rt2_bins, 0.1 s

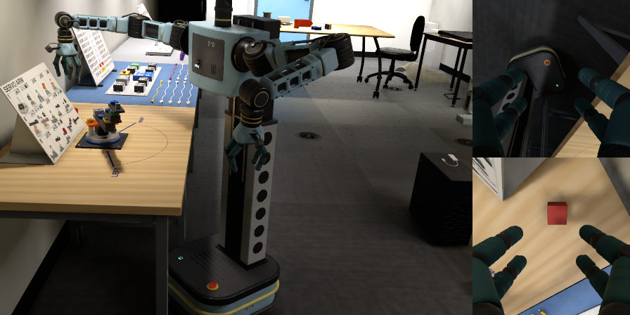R 410 -595 199, 0 1 -100, 25 -97 0, 56, tips 18 -36 131, 19 36 131, -19 36 131, -19 -37 131. L 283 439 135, -6 -16 -98, 94 -35 0, 54, tips 19 35 131, 19 -35 131, -19 -35 131, -19 35 131. Base. Camera 1132 1425 674, -59 -72 -37, -78 62 6

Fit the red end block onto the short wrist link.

0 128 127 120 128 128 128 126 128 128 128 128 128 128 128 128 128 128 128 128 128 128 128 128 128 128 131 128 128 128 128 128 128 128 128 128 128 128 128 128 128 128
